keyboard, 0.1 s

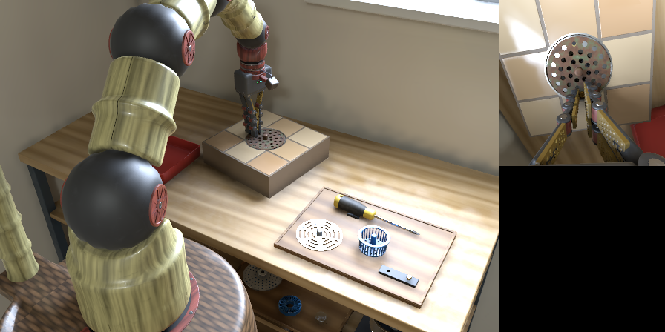R -12 759 1267, 0 100 0, -77 0 -64, 8. Base. Camera 849, -2 57 82, 100 3 0

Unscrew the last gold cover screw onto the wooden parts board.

> q13 x1
